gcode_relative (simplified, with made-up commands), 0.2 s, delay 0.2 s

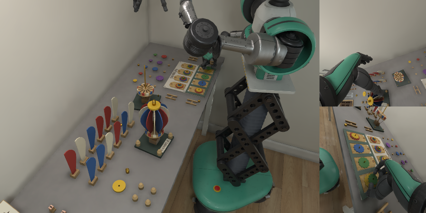R 194 -370 26, -3 4 -100, 87 49 -1, 18, tips 17 23 107, 17 68 108, 6 45 63, -10 42 56, -22 42 51. L 499 -15 542, 0 0 -100, -100 0 0, 96, tips 15 12 123, 21 -106 124, 4 -106 125, -13 -107 122, -28 -104 102. Base. Camera 343 1046 975, 8 -73 -68, -99 -12 0

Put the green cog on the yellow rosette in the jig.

T1 G91 G1 X-0.1 Y0.0 Z-4.3 A0.0 B0.0 C0.0 S3.5
